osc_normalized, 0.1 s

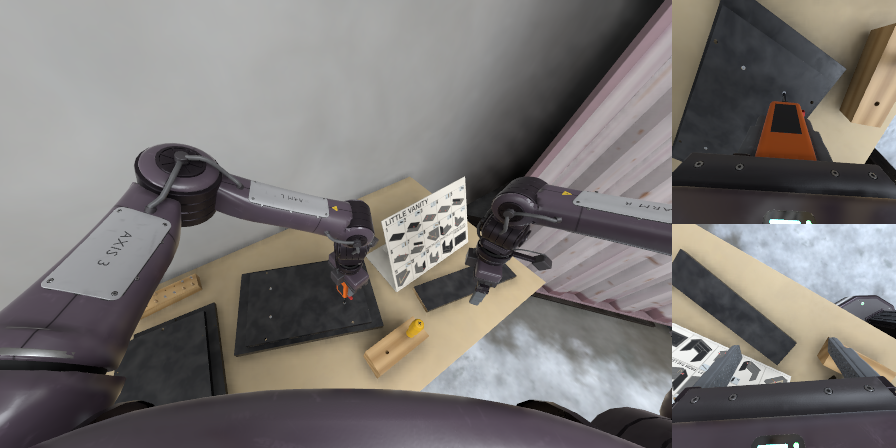R 401 -384 1004, -8 -16 -98, -90 44 0, 110. L 414 -30 952, -1 3 -100, -79 -61 -1, 42. Base. Head 0 50. Camera 129 -2 1571, 64 0 -77, 0 -100 0

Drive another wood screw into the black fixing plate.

[0.000, 0.000, 0.000, 0.000, 0.000, 0.000, -1.00, 0.000, 0.000, -0.006, 0.000, 0.000, 0.000, 0.42, 0.000, 0.000, 0.000, 0.000, 0.000]
